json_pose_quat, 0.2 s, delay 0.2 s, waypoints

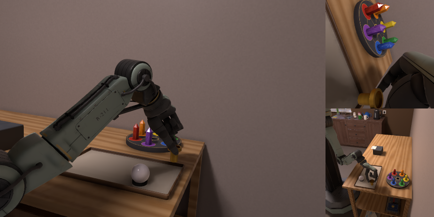R 687 -136 878, 27 -47 -84, 87 50 0, 19, tips 19 29 148, 20 83 150, 8 52 79, -13 49 71. Base. Camera 104 -469 1098, 82 54 -16, 56 -83 7
{"arm": {"position": [0.687, -0.136, 0.878], "rotation": [0.246, 0.479, 0.830, -0.143], "gripper": 0.019, "thumb": [0.019, 0.029, 0.148], "index": [0.020, 0.083, 0.150], "middle": [0.008, 0.052, 0.079], "ring": [-0.013, 0.049, 0.071]}, "base": [0.000, 0.000, 0.000]}

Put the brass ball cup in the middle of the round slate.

{"arm": {"position": [0.685, -0.135, 0.892], "rotation": [0.245, 0.481, 0.830, -0.140], "gripper": 0.004, "thumb": [0.021, 0.046, 0.144], "index": [0.022, 0.067, 0.146], "middle": [0.008, 0.054, 0.076], "ring": [-0.013, 0.051, 0.067]}}
